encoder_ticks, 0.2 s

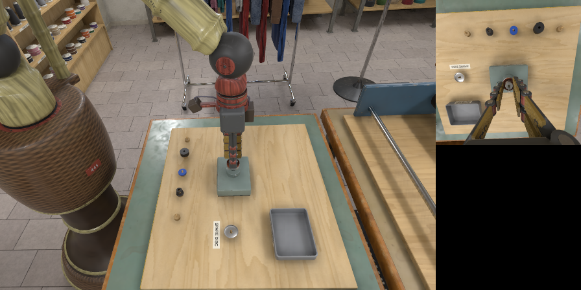R joints -9 27 25 79 0 48 -16, 669 97 106, 0 0 -100, -42 91 0, 23. Torso joints 258. Camera 864 -331 623, -34 62 -71, 90 43 -6
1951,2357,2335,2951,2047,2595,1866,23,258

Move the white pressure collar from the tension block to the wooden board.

1950,2358,2336,2951,2046,2595,1866,12,258
